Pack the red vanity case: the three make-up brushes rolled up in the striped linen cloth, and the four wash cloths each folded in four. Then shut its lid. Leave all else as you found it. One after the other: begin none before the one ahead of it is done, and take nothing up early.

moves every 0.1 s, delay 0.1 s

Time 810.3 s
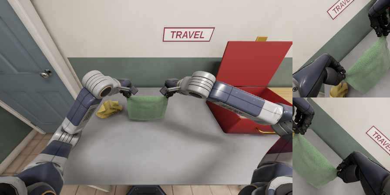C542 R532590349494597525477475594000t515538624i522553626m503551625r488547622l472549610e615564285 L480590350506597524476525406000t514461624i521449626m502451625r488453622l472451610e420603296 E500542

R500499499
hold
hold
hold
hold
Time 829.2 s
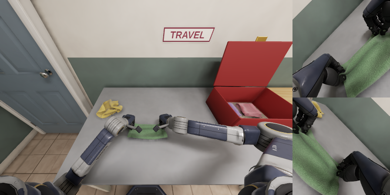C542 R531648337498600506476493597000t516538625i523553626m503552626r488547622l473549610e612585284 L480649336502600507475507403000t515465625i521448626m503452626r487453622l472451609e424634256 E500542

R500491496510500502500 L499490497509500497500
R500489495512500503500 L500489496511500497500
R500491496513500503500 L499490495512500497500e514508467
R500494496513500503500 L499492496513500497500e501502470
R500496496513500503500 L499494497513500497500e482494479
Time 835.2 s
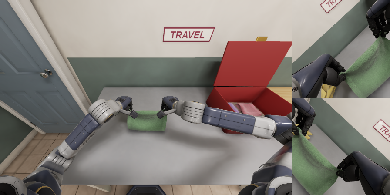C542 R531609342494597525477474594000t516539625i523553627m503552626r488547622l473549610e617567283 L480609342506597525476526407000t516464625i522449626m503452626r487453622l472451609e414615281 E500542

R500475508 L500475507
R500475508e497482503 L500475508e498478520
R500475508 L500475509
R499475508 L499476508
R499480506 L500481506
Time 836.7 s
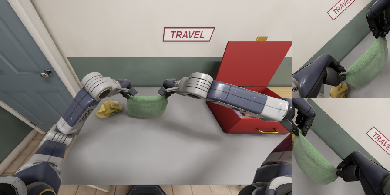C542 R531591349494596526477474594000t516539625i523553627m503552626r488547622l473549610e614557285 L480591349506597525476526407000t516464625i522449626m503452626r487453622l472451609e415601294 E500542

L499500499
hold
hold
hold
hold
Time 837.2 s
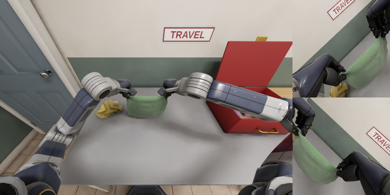C542 R531591349494596525477474594000t516539625i523553627m503552626r488547622l473549610e614557285 L480591349506597525476526407000t516464625i522449626m503452626r487453622l472451609e415601294 E500542

hold
hold
hold
hold
hold
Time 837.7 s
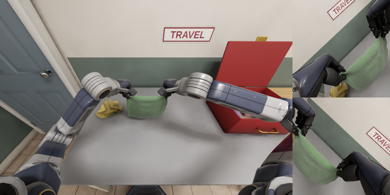C542 R531591349494596525477474594000t516539625i523553627m503552626r488547622l473549610e614557285 L480591349506597525476526407000t516464625i522449626m503452626r487453622l472451609e415601294 E500542

hold
hold
hold
hold
hold
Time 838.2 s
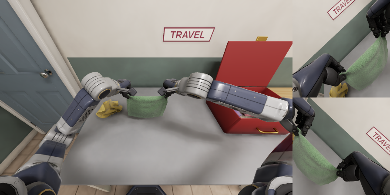C542 R531591349494596526477474594000t516539625i523553627m503552626r488547622l473549610e614557285 L480591349506597525476526407000t516464625i522449626m503452626r487453622l472451609e415601294 E500542

hold
hold
hold
hold
hold
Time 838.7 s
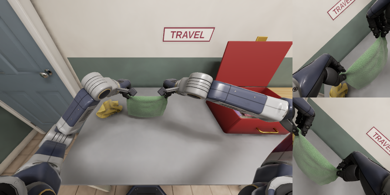C542 R531591349494596526477474594000t516539625i523553627m503552626r488547622l473549610e614557285 L480591349506597525476526407000t516464625i522449626m503452626r487453622l472451609e415601294 E500542

hold
hold
hold
R500505499 L500505499
R500511498 L500510498
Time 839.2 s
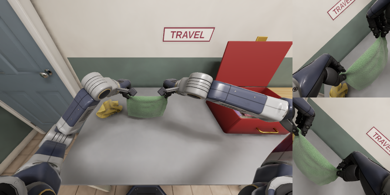C542 R531591349494596526477474594000t516539625i523553627m503552626r488547622l473549610e615557285 L480591349506596525476526407000t516464625i522449626m503452626r487453622l472451609e415602294 E500542

R500515498e501507500 L500515498500499500500
R501518497499500499500e501506500 L500517498
R501517496e501507500 L500517496
R500515494500500500500 L499515494
R500512489 L499512489
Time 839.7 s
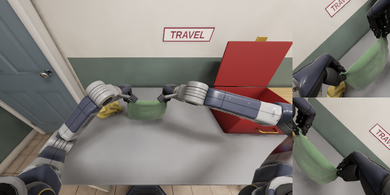C542 R531600348495597525477475594000t516539625i523553627m503552626r488547622l473549610e615561285 L480600348506597525476526406000t516464625i522449626m503452626r487453622l472451609e414609288 E500542

R500510483 L500511483499500500500
R500510481 L500510481
R500510481 L500510481
R500510482e503504496 L500510482e497509487
R500510483 L500510482
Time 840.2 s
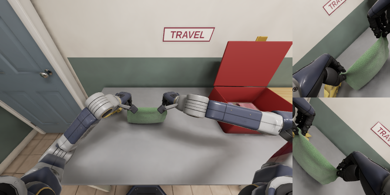C542 R531605340494597525477474594000t516539625i523553627m503552626r488547622l473549610e617565283 L480605341506597525477526406000t516464625i522449626m503452626r487453622l472451609e414614283 E500542

R500510483 L500510483
R500511483 L500511483
R500512484 L500512484
R499513485 L499513485
R499514485e502507498 L499513485
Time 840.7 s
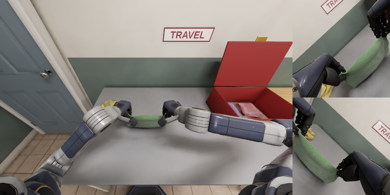C542 R531613331494597525477474594000t516539625i523553627m503552626r488547622l473549610e618571280 L480613331506597525477526406000t516464625i522449626m503452626r487453622l472451609e414622272 E500542

R500514485 L500514486
R500514486 L500515486e501511478
R500515487 L500515486
R500515487 L500515487
R500515487 L500515488
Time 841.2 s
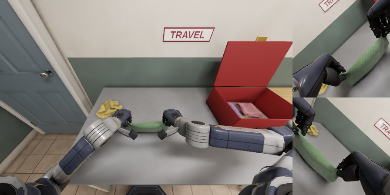C542 R531621323494597525477475594000t516539625i523553627m503552626r488547622l473549610e619577278 L480621324506597525477525406000t516464625i522449626m503452626r487453622l472451609e415629259 E500542

R500516488 L499515488
R499515489 L499515489
R499512491 L500512491
R500508494e500504498 L500508493
R500504497 L500504496
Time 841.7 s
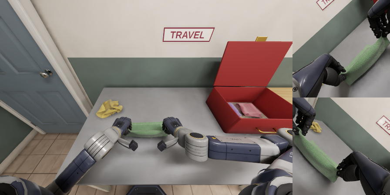C542 R531629318494597525477474594000t516539625i523553627m503552626r488547622l473549610e619582276 L480629319506597525476525406000t516464625i522449626m503452626r487453622l472451609e415631247 E500542

R500501498
hold
hold
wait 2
R499500503501500500500 L499501502501500500500
R499501507 L498502506502500500500
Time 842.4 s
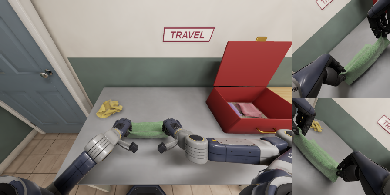C542 R531630318494597525477474594000t516539625i523553627m503552626r488547622l473549610e619583276 L480630318506597525476525406000t516464625i522449626m503452626r487453622l472451609e414630247 E500542

R498502510502500501500 L497502509502500499500
R498503512503500501500 L497503511503500499500
R498505512503500501500e498502502 L497504511503501499500
R498505511503500501500 L497505511503501499500
R497506512503500501500 L497506510503500499500
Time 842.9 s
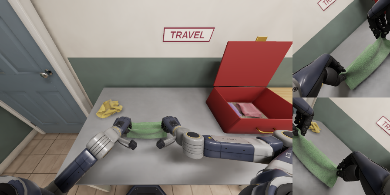C542 R530632325493595529477470593000t516539625i523553627m503552626r488547622l473549610e618584277 L478632324508595529476530408000t516464625i522449626m503452626r487453622l472451609e412629245 E500542

R498507512503500501500 L498507510503499499500
R498508510503500501500 L498508509503500500500
R499509509503500500500 L498509508503500500500
R498509509503500500500 L498510508503500499500
R499509509503500501500 L499510508503500499500
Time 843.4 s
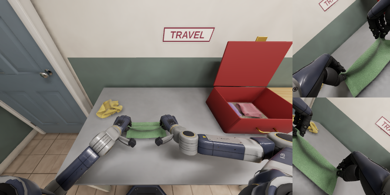C542 R529636331492594534478465591000t516539625i523553627m503552626r488547622l473549610e617589277 L477636330508594534477535409000t516464625i522448626m503452626r487453622l472451609e410628243 E500542

R499509506 L499508506
R500506503501500500500 L500505503
R499502501 L500503501501500500500
hold
hold
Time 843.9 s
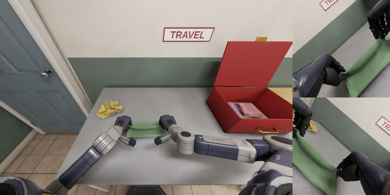C542 R529640334491593536478463590000t516539625i523553627m503552626r488547622l473549610e616591276 L477640333509593537477538410000t516464625i522448626m503452626r487453622l472451609e410628242 E500542

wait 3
Ri496480491 Li497519492
Rt502523490i497487495m501497497r499505501l498505501 Lt502477490i498512495m501503497r499495501l498496501
Rt500500497i499507500m501511499r499514501l497514501 Lt500497497i499492500m501488499r499483501l497484502
Rt499481499i498520499m501519500r499524501l499527500 Lt500515500i500480501m500477500r498473500l499477501
Rt500476499i499521499m501523500r500523500l500522500 Lt500520500i499478500m501473501r500479500l501477499
Rt500475500i499520498m501517500r501514499 Lt500521501i499479498m501481500r502490499
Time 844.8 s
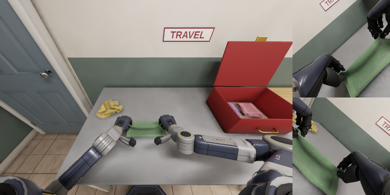C542 R529640334491593536478463590017t515532624i522564626m504565625r486564623l470568611e616591276 L477640333509593537477538410017t515469624i521437627m503436626r486433623l470433611e410628242 E500542

R500500499t500489500i499509499r501509498l502508499 Lt500510500i499490498m501491499r502493499l502492499
Rm500503500r501505499 Lt500503500i500497499m500499499
Ll501498500
Rt500501500r500502500 Lt500499500
hold
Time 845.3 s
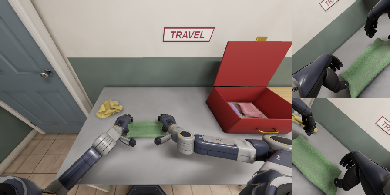C542 R529640334491593536478463590047t515516624i521578625m504578625r488577622l473580610e616591276 L477640333509593537477538410045t515484624i521423625m504424625r488423621l473422610e410628242 E500542

hold
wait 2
Re500518487
Re497534475
Re494537472
Re491535472
